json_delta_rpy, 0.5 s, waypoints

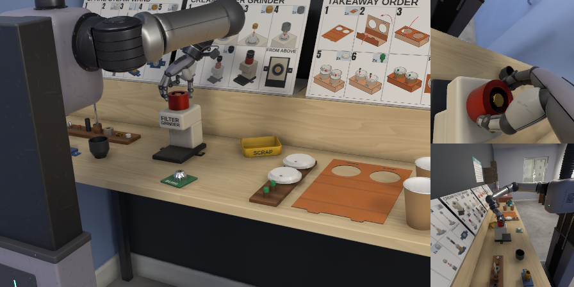R 477 -18 172, 0 0 -100, -72 70 -1, 52, tips 16 8 105, 19 74 105, 5 72 105, -9 33 50. Base. Camera -827 -889 603, 81 47 -35, 49 -87 -5

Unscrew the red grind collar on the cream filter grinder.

{"arm": {"position": {"x": -1.7, "y": -0.1, "z": 0.1}, "rotation": {"roll": 0.2, "pitch": 0.4, "yaw": 71.9}, "grip": 0.46, "thumb": {"thumb_x": -3.6, "thumb_y": 32.1, "thumb_z": -8.0}, "index": {"index_x": 0.2, "index_y": -18.9, "index_z": -1.9}, "middle": {"middle_x": 0.8, "middle_y": -17.6, "middle_z": -3.9}, "ring": {"ring_x": 0.0, "ring_y": 1.8, "ring_z": -3.1}}, "base": {"forward": -0.1, "left": 0.0, "turn_left": 0.0}}
